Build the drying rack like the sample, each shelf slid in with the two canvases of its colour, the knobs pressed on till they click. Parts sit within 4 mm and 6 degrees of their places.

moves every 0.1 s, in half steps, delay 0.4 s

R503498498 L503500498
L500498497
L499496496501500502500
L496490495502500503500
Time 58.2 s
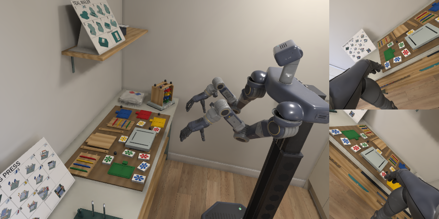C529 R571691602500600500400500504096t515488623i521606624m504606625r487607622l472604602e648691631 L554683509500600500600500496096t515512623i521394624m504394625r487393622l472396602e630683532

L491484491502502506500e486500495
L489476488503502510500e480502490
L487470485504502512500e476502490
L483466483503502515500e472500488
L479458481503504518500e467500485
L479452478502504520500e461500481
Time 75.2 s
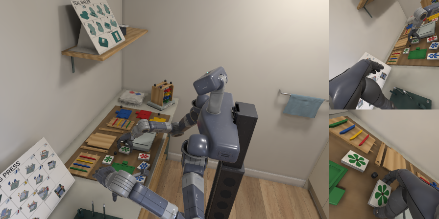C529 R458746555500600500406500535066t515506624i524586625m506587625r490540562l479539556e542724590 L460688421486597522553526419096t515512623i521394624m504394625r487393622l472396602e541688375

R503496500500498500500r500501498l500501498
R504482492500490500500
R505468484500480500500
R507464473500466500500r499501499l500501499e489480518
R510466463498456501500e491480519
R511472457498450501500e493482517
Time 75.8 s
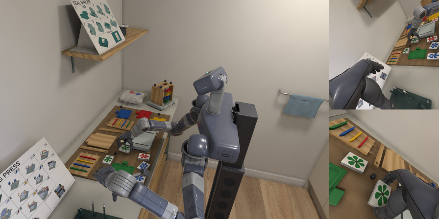C529 R458744555500600501406500534066t515506624i524586625m506587625r490541557l478541552e540723591 L460688421486597522553526419096t515512623i521394624m504394625r487393622l472396602e541688375

R510480456500448500500r500502499
R510486453500446500500
R510490453498446501500
R510494453498446501500
R511498455500446500500
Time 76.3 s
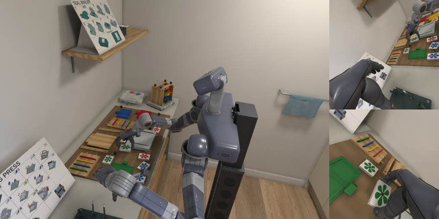C529 R460736545500600500400500497066t515506624i524586625m506587625r490542556l478542551e537718595 L460688421486597522553526419096t515512623i521394624m504394625r487393622l472396602e541688375

R511502455500446500500e482482506
R510506453500446500500
R509508454500446500500
R511510455498446501500
R511514455498446501500
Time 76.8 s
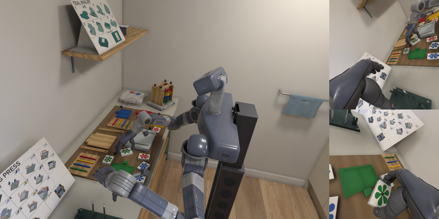C529 R462734533499600501412500453066t515506624i524586625m506587625r490543556l478542551e535716596 L460688421486597522553526419096t515512623i521394624m504394625r487393622l472396602e541688375

R510518456500448500500
R508520460500452500500
R508522467500460500500
R508522477498472501500e485496486
R507522485498482501500
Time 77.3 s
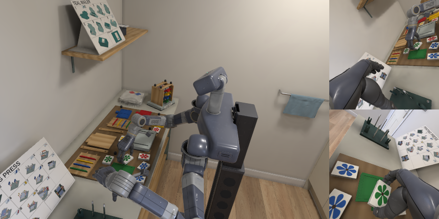C529 R465738519499600500451500413066t515506624i524586625m506587625r490543556l478542551e527712593 L460688421486597522553526419096t515512623i521394624m504394625r487393622l472396602e541688375

R505514494500490500500
hold
R501498502
hold
hold
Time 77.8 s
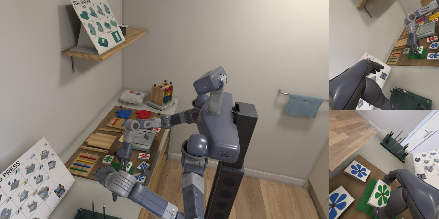C529 R466743512499600500477499403066t515506624i524586625m506587625r490543556l478542551e523711590 L460688421486597522553526419096t515512623i521394624m504394625r487393622l472396602e541688375

hold
hold
R501498502
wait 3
R503510500
R503522500
R501522502
R501516502
R503510500
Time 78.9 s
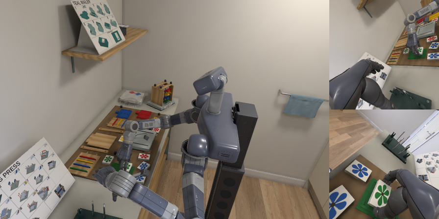C529 R466744511499600500478500402066t515506624i524586625m506587625r490543556l478542551e522711590 L460688421486597522553526419096t515512623i521394624m504394625r487393622l472396602e541688375

R503506500t501511500i500494500m500495499
Rt500504500i500498500m500498500
Rt500499500i500501500m500501500
Rt500498500i500502500m500502500
Rt500497500i500504500m500504500
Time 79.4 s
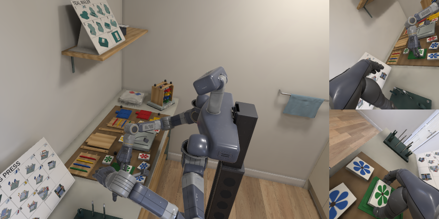C529 R466749511500600500478500402066t515506624i524586625m506587625r490543556l478542551e524713589 L460688421486597522553526419096t515512623i521394624m504394625r487393622l472396602e541688375

Rt500496500i500504500m500505500
Rt500497500i500505500r500498504l501498503
Rt500499500i500503500r500499503l500499503
Ri500501500r500498507l500499504
Rr500499504l500499502
Rr500500504l501498504
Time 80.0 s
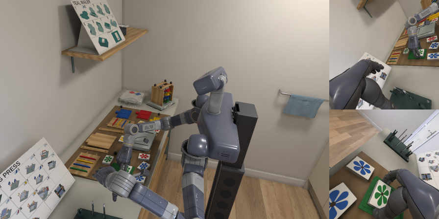C529 R466749511499600500478500402074t515502624i524590625m506591625r490543556l478542551e524713589 L460688421486597522553526419096t515512623i521394624m504394625r487393622l472396602e541688375

Rr500500502
Rr500500502l501499503
R501496502r500500502
R500482503r500500502
R496466505t500498500i500502500m500503500r500499501
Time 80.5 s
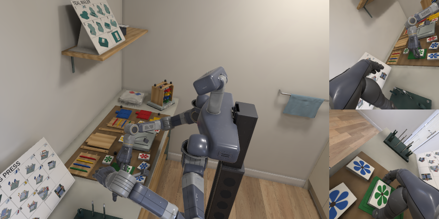C529 R466749511499600500478500402077t515501624i524593625m506593625r490541563l478539557e524713589 L460688421486597522553526419096t515512623i521394624m504394625r487393622l472396602e541688375

R479458518
R456458532500498500500t500498500i500502500m500502500
R437472546e468462501
R427486553500496500500e468462496
R424496555e467466489
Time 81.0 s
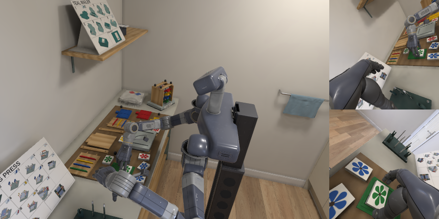C529 R465745512499600500478500402078t515500624i524593625m506593625r490541566l479539559e523712589 L460688421486597522553526419096t515512623i521394624m504394625r487393622l472396602e541688375

R429498552500498500500
R437500546500498500500
R448502538
R467510526501498502500
R483516515
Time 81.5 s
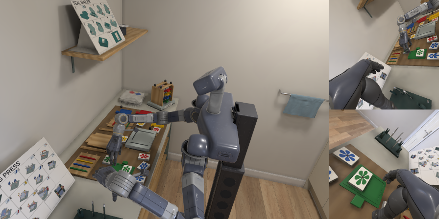C529 R448739523500600500481500402082t515498624i524595625m506595625r490540566l479539559e515702588 L460688421486597522553526419096t515512623i521394624m504394625r487393622l472396602e541688375

R493512507
hold
R504498502
R504498502
R504502502
